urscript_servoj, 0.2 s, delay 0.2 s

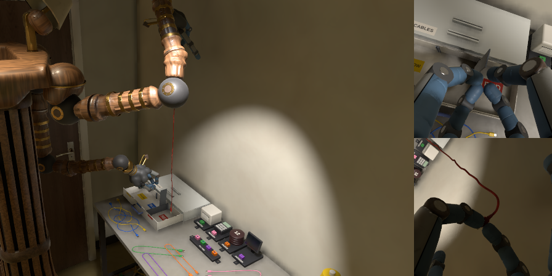R joints 53 101 -30 108 97 -111 59, 596 -261 1040, 58 25 -78, 81 -7 58, 4, tips 0 -11 163, 116 0 177, 0 12 163, -116 0 177. L joints -26 -5 -16 108 -34 -71 -163, 587 -33 219, 71 5 -70, 64 -47 61, 15, tips 0 22 174, 13 0 172, 0 -13 172, -14 0 172. Torso joints 676. Base. Camera -294 -1619 1277, 57 72 -38, 80 -60 6
servoj([0.9186, 1.7599, -0.5214, 1.8838, 1.6937, -1.9415, 1.0331]) # right
rq_move(250) # right
set_thumb([0.000, -0.011, 0.163]) # right
set_index([0.116, 0.000, 0.177]) # right
set_middle([0.000, 0.012, 0.163]) # right
set_ring([-0.116, 0.000, 0.177]) # right
servoj([-0.4567, -0.0859, -0.2782, 1.8830, -0.5931, -1.2362, -2.8459]) # left
rq_move(235) # left
set_thumb([0.000, 0.022, 0.174]) # left
set_index([0.013, 0.000, 0.172]) # left
set_middle([0.000, -0.013, 0.172]) # left
set_ring([-0.014, 0.000, 0.172]) # left
set_torso([0.676])
set_base([0.000, 0.000, 0.0000])

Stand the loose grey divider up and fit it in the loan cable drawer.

servoj([0.9183, 1.7591, -0.5226, 1.8836, 1.6923, -1.9408, 1.0325]) # right
rq_move(255) # right
set_thumb([0.000, -0.003, 0.157]) # right
set_index([0.115, 0.000, 0.177]) # right
set_middle([0.000, -0.002, 0.152]) # right
servoj([-0.5223, -0.1684, -0.2605, 1.7624, -0.9273, -0.9637, -2.7792]) # left
rq_move(209) # left
set_thumb([0.000, 0.027, 0.179]) # left
set_index([0.027, 0.000, 0.179]) # left
set_middle([0.000, -0.027, 0.179]) # left
set_ring([-0.027, 0.000, 0.179]) # left
